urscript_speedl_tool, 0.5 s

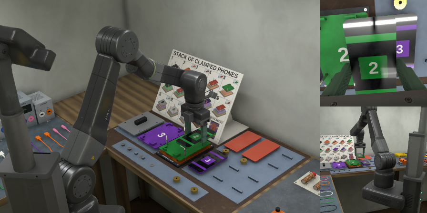R 74 937 1492, 0 100 0, 65 0 -76, 71. Camera 1038, -3 47 88, 100 7 0

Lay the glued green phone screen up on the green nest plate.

speedl(in_tool([0.000, -0.121, 0.050, 0.00, 0.00, 0.00]), a=5)
rq_move(113)
